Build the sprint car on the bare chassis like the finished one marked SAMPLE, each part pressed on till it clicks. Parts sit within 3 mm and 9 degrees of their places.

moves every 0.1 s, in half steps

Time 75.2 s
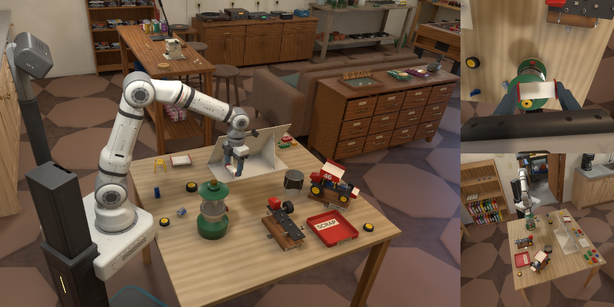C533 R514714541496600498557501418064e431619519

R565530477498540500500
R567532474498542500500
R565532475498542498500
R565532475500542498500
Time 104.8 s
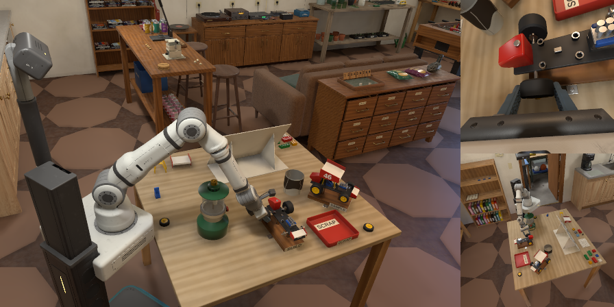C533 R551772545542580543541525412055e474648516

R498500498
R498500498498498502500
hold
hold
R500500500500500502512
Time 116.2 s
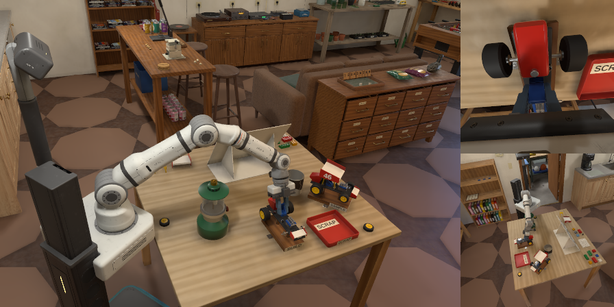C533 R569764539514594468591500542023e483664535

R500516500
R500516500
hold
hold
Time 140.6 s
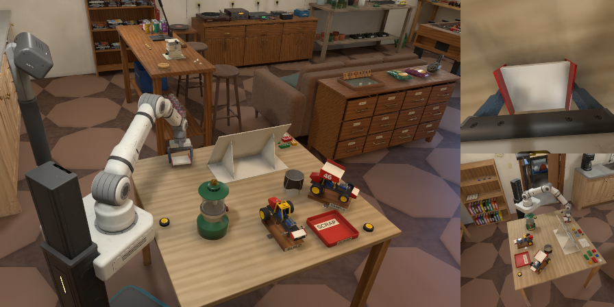C533 R443788667500600500404500473105e423670597

R500500500500500500460
R500500500500500500490
R500500500500500500490
R500500500500500500490
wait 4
R500488500
R502472498
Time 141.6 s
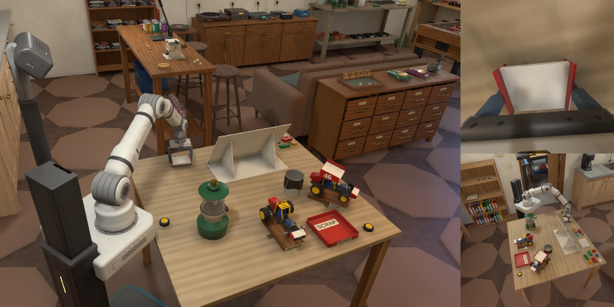C533 R443788667500600500404500473105e423670597

R507446489498492502500
R513426476497484505500
R528416454497478505500
R539418434497476505500
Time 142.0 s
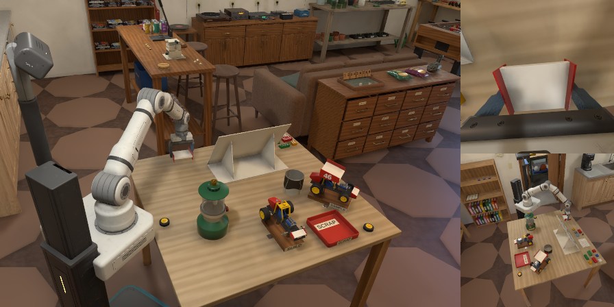C533 R446774662498600499407498464105e424661591

R548422421497476505500
R549428416495476505500
R549432414495478505500
R548434412497478505500
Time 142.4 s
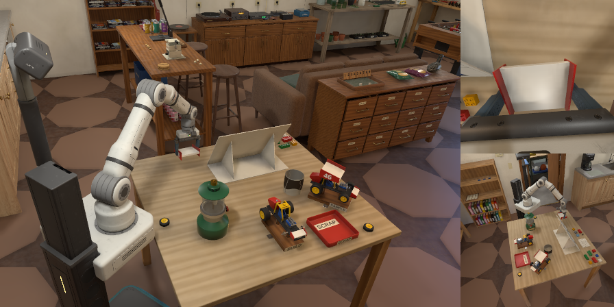C533 R456759645495600496414494449105e428647578

R548434411497478505500
R550436410497478505500
R552438412496480503500
R552440412498480502500
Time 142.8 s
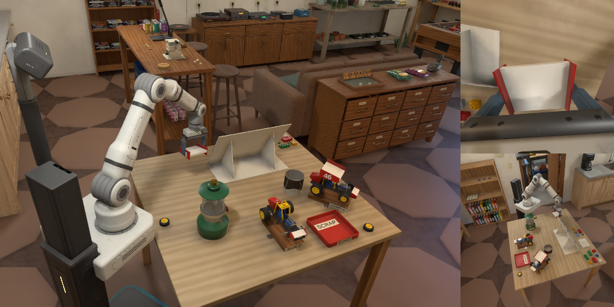C533 R466746627493600493424490436105e431636564

R554440412500480502500
R556444411500480502500
R558446411500480502500
R559448413500480502500
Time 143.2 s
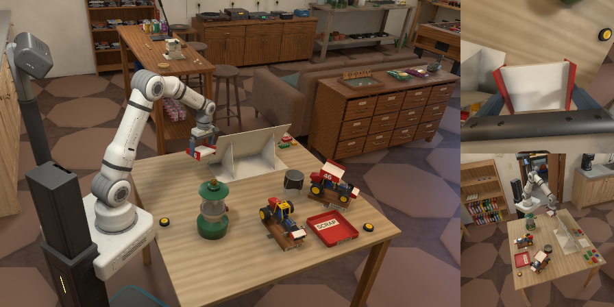C533 R477735609492599493434490426105e431628550

R560448411500480502500
R560450411502480500500
R560450411502480500500
R560452411502480500500
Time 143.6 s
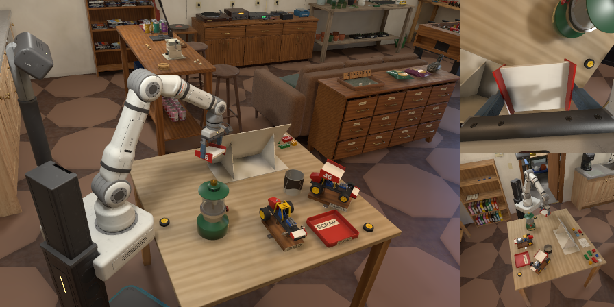C533 R487725593492599494444490418105e431623539

R560454409502480500500
R560454409504480497500
R558454407504480497500
R555454405504480497500
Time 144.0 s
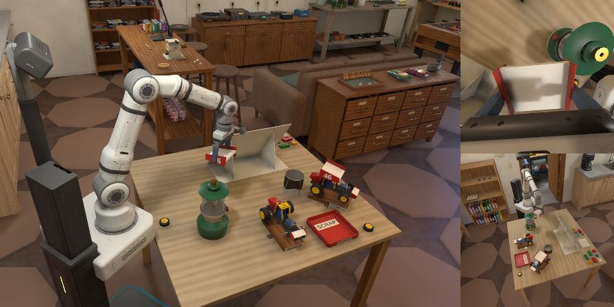C533 R500716574494600495456493410105e431621529

R555456405504480497500
R555456405503480495500
R553456404503480495500
R551458404503480495500
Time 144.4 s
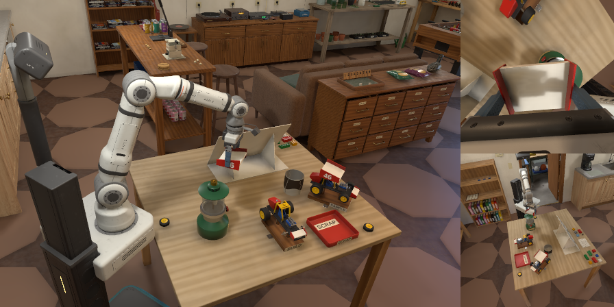C533 R512706551496600498471497404105e431619522

R548462411503480495500
R542466422501484496500
R530476443501488496500
R517486465
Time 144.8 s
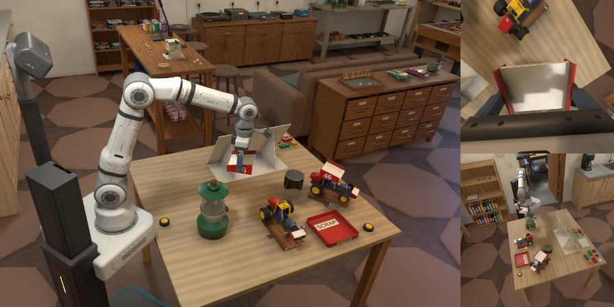C533 R520699535499600500482500402105e432619517

R508492485500496498500
hold
hold
hold
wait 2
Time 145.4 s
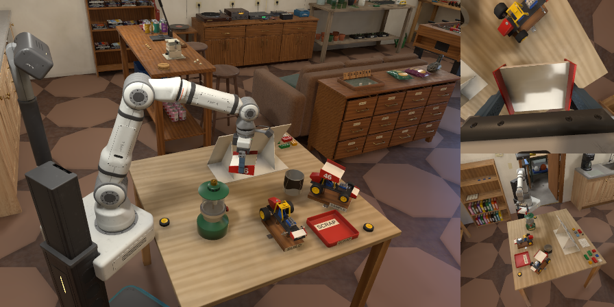C533 R521698533500600500484500401105e432619516

hold
R498502500
hold
R500500500
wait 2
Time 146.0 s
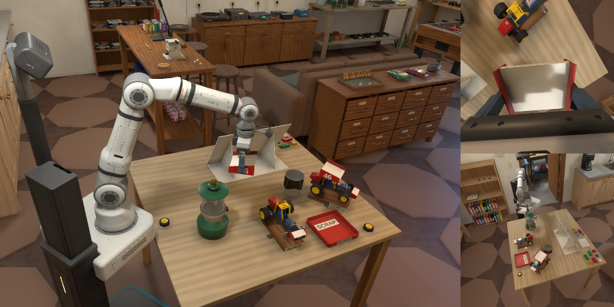C533 R521698533500600500484500401105e432619516

B499500502
B496500506
B493500512
B490500520
